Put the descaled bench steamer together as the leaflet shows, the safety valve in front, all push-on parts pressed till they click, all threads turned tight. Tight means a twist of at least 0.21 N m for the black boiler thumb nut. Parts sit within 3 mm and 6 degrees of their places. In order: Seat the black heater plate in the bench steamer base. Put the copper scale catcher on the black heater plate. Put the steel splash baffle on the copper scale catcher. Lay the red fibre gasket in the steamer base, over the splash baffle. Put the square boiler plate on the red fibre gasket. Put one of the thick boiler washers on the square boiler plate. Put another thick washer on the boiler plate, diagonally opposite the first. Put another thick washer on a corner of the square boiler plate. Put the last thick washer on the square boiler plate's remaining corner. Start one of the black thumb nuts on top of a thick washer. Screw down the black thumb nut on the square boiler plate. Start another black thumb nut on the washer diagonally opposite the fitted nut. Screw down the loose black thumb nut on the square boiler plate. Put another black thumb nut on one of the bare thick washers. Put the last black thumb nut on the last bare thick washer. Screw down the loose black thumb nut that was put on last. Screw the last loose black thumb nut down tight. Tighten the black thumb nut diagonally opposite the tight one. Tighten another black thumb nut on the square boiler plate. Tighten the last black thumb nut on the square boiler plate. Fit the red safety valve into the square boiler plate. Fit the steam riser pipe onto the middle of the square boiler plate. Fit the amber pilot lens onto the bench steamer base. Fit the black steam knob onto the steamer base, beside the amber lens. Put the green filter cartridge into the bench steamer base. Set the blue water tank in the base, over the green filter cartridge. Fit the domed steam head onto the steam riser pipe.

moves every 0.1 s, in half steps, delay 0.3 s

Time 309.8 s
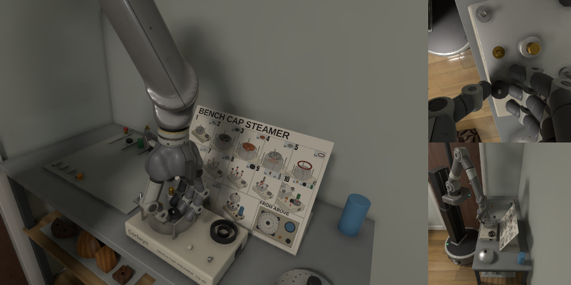C527 R486601362499600500575500566021t500478675i530518676m500522678r470518676e433450351

R502498501498598499500t500511496i500501501m500489497r500501501
R502498501498600499500t500508497i500503501m500491497r500503501
R503498500500598500500t500506498i500503501m500492498r500503501
R503498500500598500500t500505498i500503501m500493498r500503501
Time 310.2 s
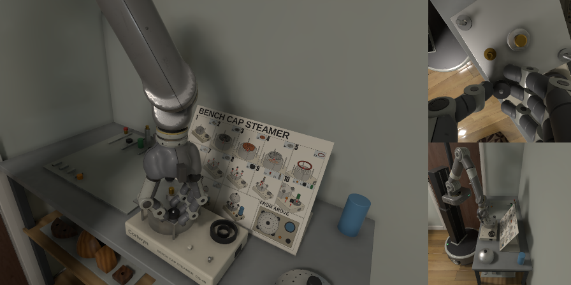C527 R485601362500600500597500525021t500480675i530514675m500524678r470514675e431450357

R503498500500598500500t500504499i500503501m500492498r500503501
R500500500500598500500
R500500500500598500500m500492498r500501500
R500500500499598502500t500506498
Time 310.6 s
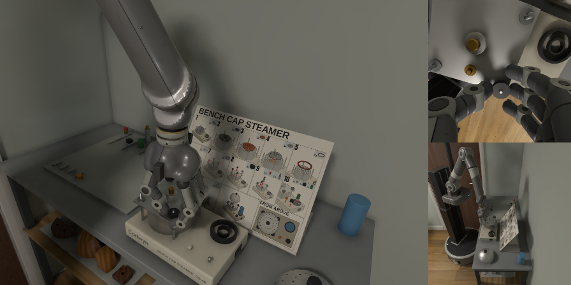C527 R486601362500600500587500452022t500478675i530517676m500523678r470517676e428452364

R500500500499596502500
R500500500500596500500
R500500500500598500500
R500500500500580500500
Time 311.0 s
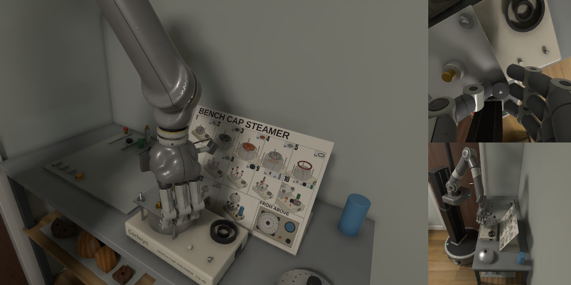C527 R486601362500600500531500405022t500478676i530518676m500523678r470518676e425455373

R500500500500540500500
Rt500505499r500500501
hold
hold
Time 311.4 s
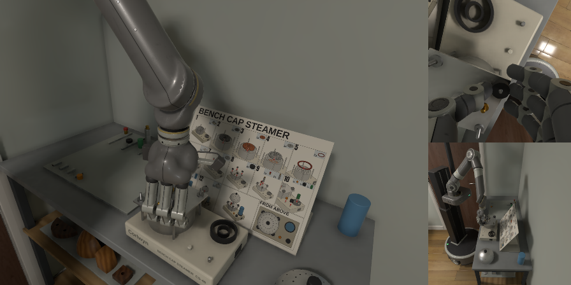C527 R486601362500600500468500405022t500478675i530518676m500523678r470518676e423459380

Rt500503499m500496499
Rt500500499m500499500
Rt500498500i500501500m500501500r500502500
Rt500497500i500503500m500503500r500503500
Rt500496500i500505500m500504500r500505500
Rt500494500i500506501m500505500r500506500
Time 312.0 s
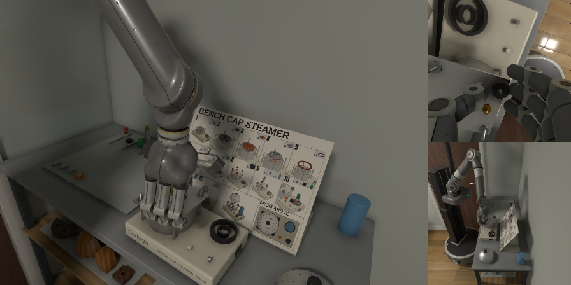C527 R486601362500600500467500405024t500477676i530519676m500524679r470519677e423459380

Ri500505501m500502499r500505500
Ri500504501r500504500
Ri500503501r500503501
hold
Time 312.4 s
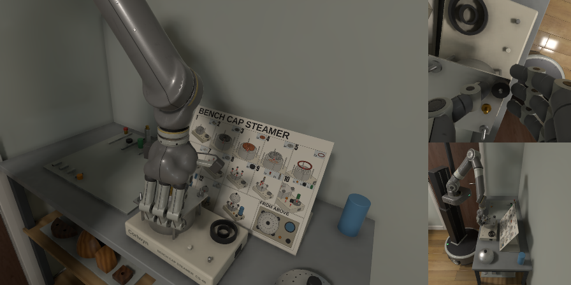C527 R486601362500600500468500405033t500472676i530524677m500528679r470524677e423459380

R500496497500482500500
R498490496500442500500i500501500
R498486496500412500500
R501486498500404500500
R503492500500404500500
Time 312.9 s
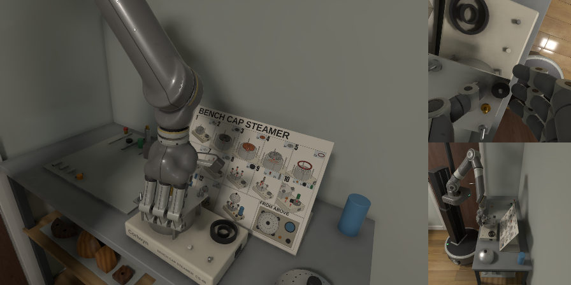C527 R486601362500600500479500402034t500470676i530527678m500528678r470528678e423457377

R502496501500404500500
R500498500500402500500
R500498500500404500500
R500500500500404500500
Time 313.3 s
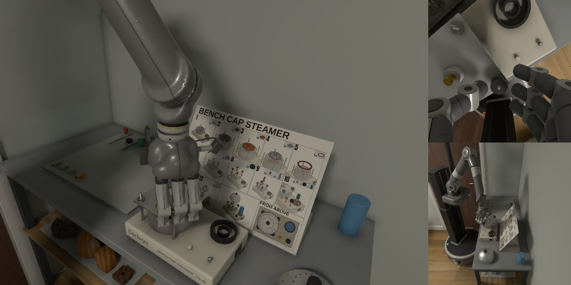C527 R486599362500600500550500413034t500470676i530528678m500528678r470528678e425452367

R500500500502404501500
R500502500502404501500
R502504501500404500500
R500508503500404500500
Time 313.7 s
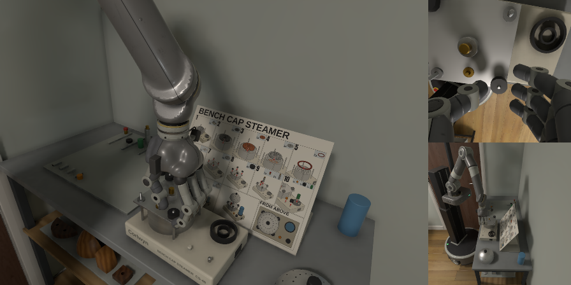C527 R486598362500600500595500470034t500470676i530528678m500528678r470528678e428450359

R499512502500404500500
R500512500500422500500
R500506500502460501500
R500502500
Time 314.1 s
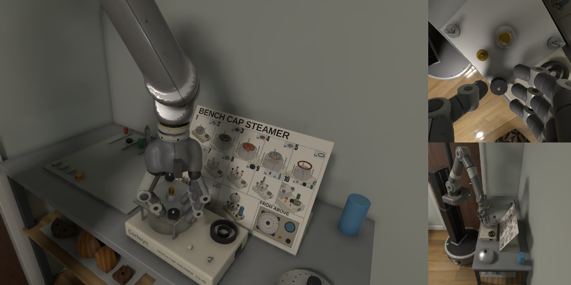C527 R486600362500600500590500543034t500470676i530528678m500528678r470528678e431449353

hold
hold
Rt500505500i500495500m500496500r500495500
hold
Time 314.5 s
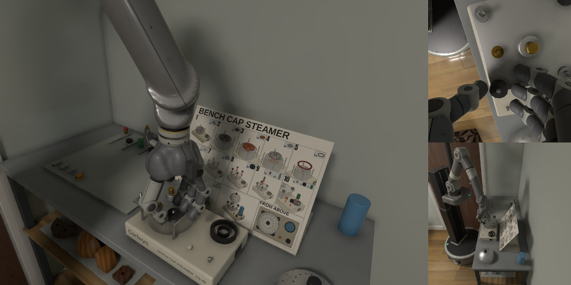C527 R486601362499600500575500566034t500470676i530528678m500528678r470528678e433450351

Rt500505500i500495500r500494500
Rt500504500i500496500m500496501r500496500
Rt500502500i500499500m500500501r500499500
Rt500508497i500497499m500498499r500497498
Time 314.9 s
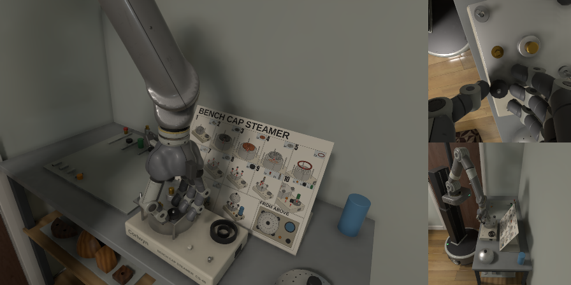C527 R486601362499600500576500565027t500474676i530523678m500524678r470523678e433450351

R500500500500518497500t500509496m500497498r500497498
R498500499500556497500t500507498m500498499r500498499
R497498500500584500500t500508497i500498499m500497499r500498500e487502534
R499498502500594500500t500510496i500497498m500495498r500497499
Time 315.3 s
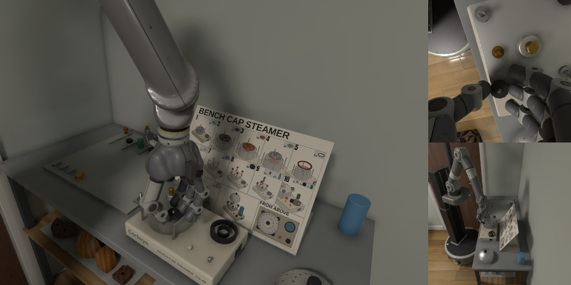C527 R486601362500600500579500561023t500476675i530520677m500523678r470519677e433450351

R500500503500594500500t500511496i500496499m500493498r500496499
R500500503500594500500t500511496
R502500501500594500500m500492498
R502500501500594500500i500498500m500491498r500498500
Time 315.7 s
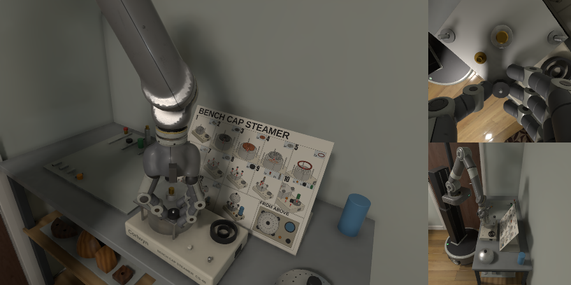C527 R486601362500600500600500507022t500479674i530518676m500523678r470517676e430450357

R503500500500594500500t500509497
R503500500500594500500t500508498
R503500500500594500500t500507498i500501500m500492498r500501500
R503500500500594500500t500505499i500502501m500494499r500502501
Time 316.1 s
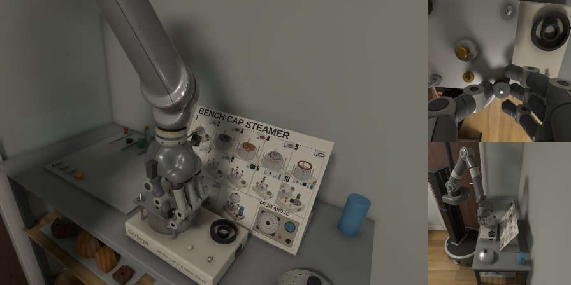C527 R486601362500600500574500433021t500479674i530515676m500524678r470514676e427452366

R503500500500574500500t500504499i500503501m500495499r500503501
R501500498500538500500t500502499i500503501m500496499r500503501
Rt500501500i500503501
Rt500499500i500503501m500497499r500503501
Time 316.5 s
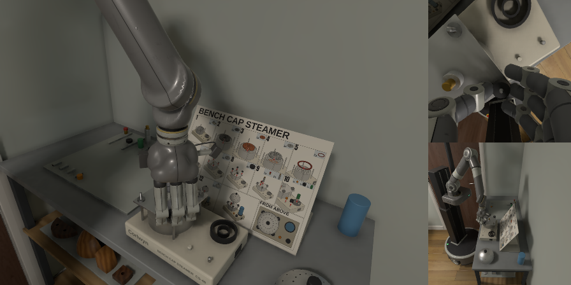C527 R486601362500600500517500401022t500479675i530516677m500524678r470515676e425455374

Rt500501500m500496499
Rt500501500i500501500m500498500r500501500
Rt500501500i500499500m500500501r500499500
Rt500499500i500500499m500502500r500500499
Rt500498500i500502500m500503500r500502500
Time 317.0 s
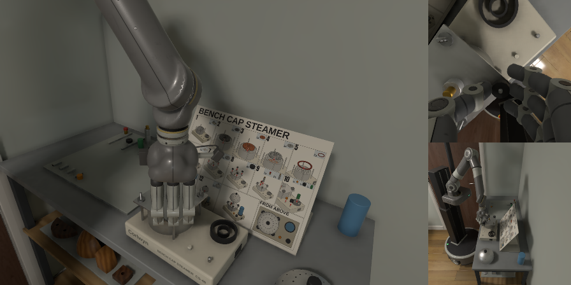C527 R486601362500600500512500401026t500476676i530519677m500525678r470519677e425455375

Rt500496500i500504500m500504500r500504500
Rt500494500i500507501m500505500r500507501
Rm500502500r500507501
Ri500505501
Ri500503500r500503500
Rt500499500r500502500
R500494500
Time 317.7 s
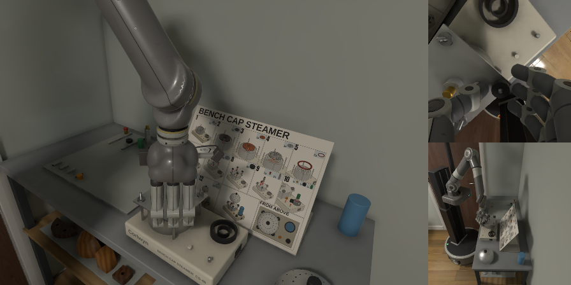C527 R486601362500600500512500401035t500471676i530527678m500529679r470526678e425455375

R500484500
R499470502
R499460504
R499460513
R499468526
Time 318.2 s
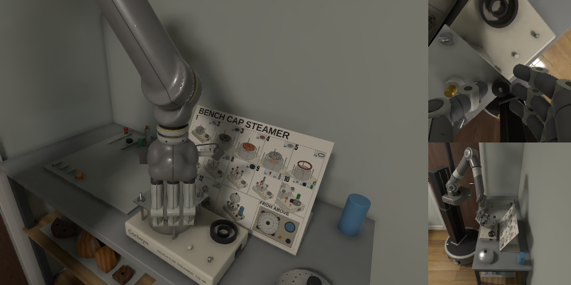C527 R486599362500600500512500401035t500470676i530528678m500529679r470528678e422454373

R499482531
R499496531
R500504521
hold
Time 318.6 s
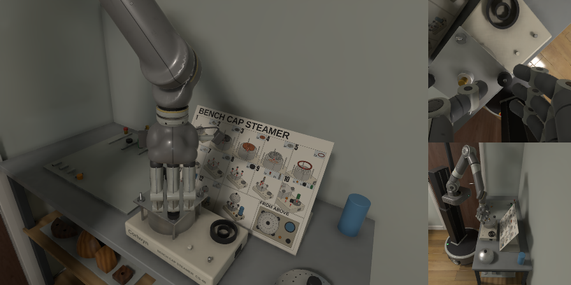C527 R486591365501600500512500401035t500470676i530528678m500529679r470528678e418451372

hold
hold
Rt500497501i500504501m500502500r500504501
Rt500484505i500519504m500515504r500525505
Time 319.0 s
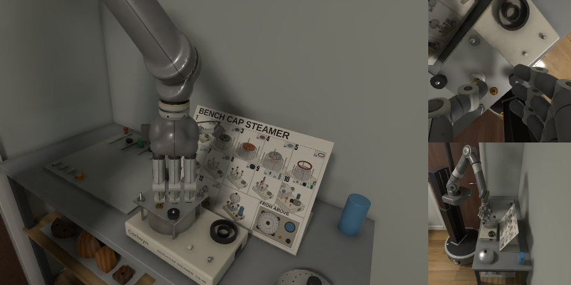C527 R486591370500600500512500401035t500470676i530528678m500529679r470528678e416452374

Rt500462506i500562499m500537505r500562499
Rt500448501i500574489m500547501r500573488
Rt500453495i500563481m500545495r500560480
Rt500471494i500534483r500533484
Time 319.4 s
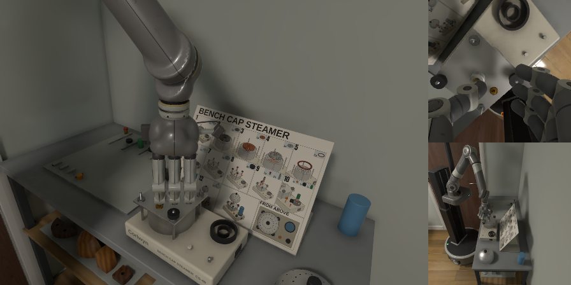C527 R486591370500600500512500401054t500461679i530541681m500538681r470544682e416452374

Rt500485495i500516489r500517489
Ri500512491r500511492
Ri500508494r500508493
R499498502t500506499i500505496m500493500
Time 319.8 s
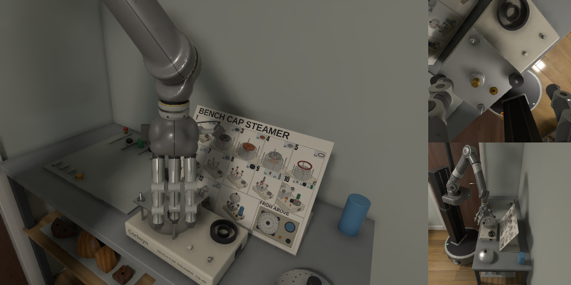C527 R486591370500600500512500401152t500412678i530614665m500588679r470615665e416452374

R498492506t500511500m500488500r500501499
R495490512500502500500t500511499m500489499
R494492519500504500500t500509499m500490499
R493494526500506500500t500507499m500489499
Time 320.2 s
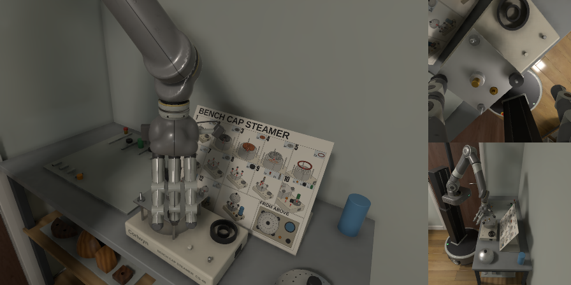C527 R486591370500600500512500401150t500412677i530624657m500585679r470621660e416451374

R491496532500506500500t500507500m500488500
R487498536500506500500t500507500m500487500
R485500542500506500500t500507500m500487500
R485502548500508500500t500508500m500487500e478512526
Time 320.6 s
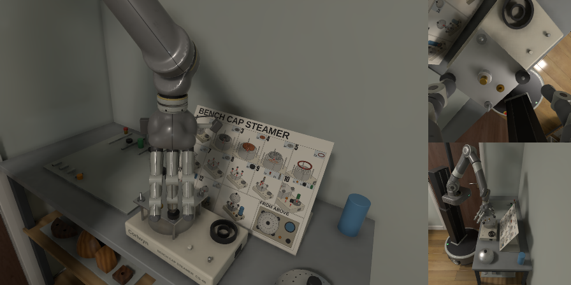C527 R484589374500600500509500400126t500423676i530625657m500572678r470623659e414451375

R484506552500510500500t500508499m500487500
R481508555500510500500t500509500m500487501
R480508560500510500500t500509500m500488500
R478508563502510501500t500510500m500488500
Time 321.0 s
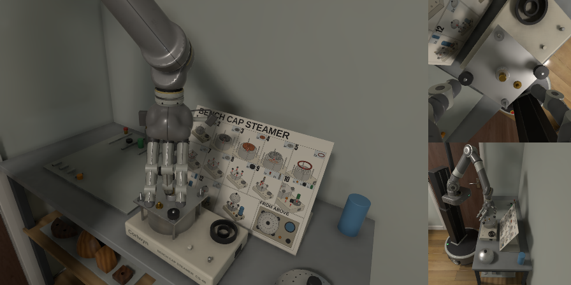C527 R481589384500600500503500400099t500432676i530625657m500554678r470623659e408453381

R476510567502512501500t500510500m500488500
R478510565500512500500t500510500m500488500
R478512565500512500500t500511500m500495500
R478512565500510500500t500512500m500495500
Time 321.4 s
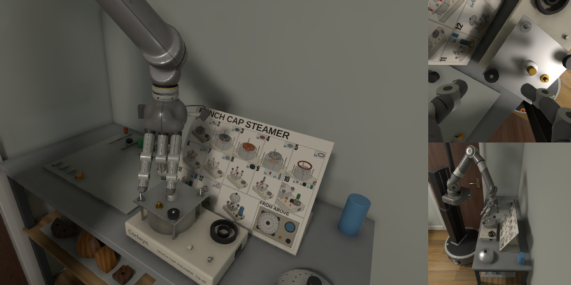C527 R476591398500600500495500400073t500442676i530625657m500539678r470623659e403457388

R479514564501510498500t500512500
R478514565503512500500t500512500
R478514565502512501500t500512500
R478514565500510500500t500506498i500498501m500490497r500501499
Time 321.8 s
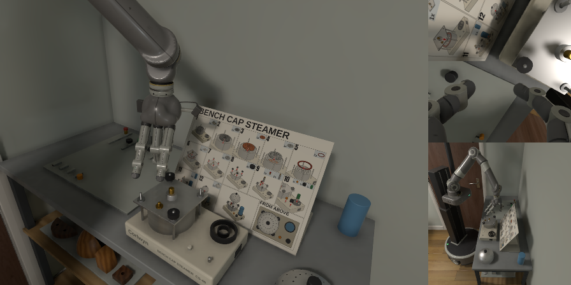C527 R472594412500600499486499401052t500455676i530625657m500530678r470623659e398462395

R478516565500510500500t500502500i500500499m500500499r500502498
R478516565503512500500t500505499i500500501m500495499r500501498
R479516564503512500500t500513497i500497503m500486495r500499501
R478516563500512500500t500501500i500501500m500502501r500503497
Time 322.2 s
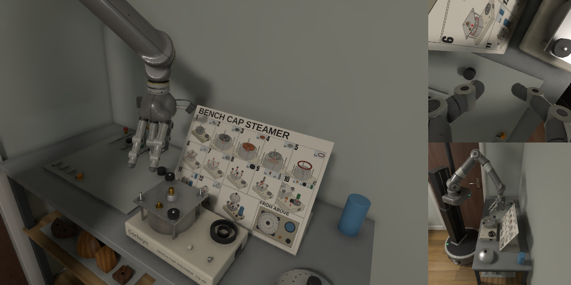C527 R467597427500600499477499403035t500466675i530623658m500524677r470622659e393468401

R478516565500510500500t500499501m500508502
R478516565500510500500
R480518562501512498500r500505496
R478518563503512500500m500502501
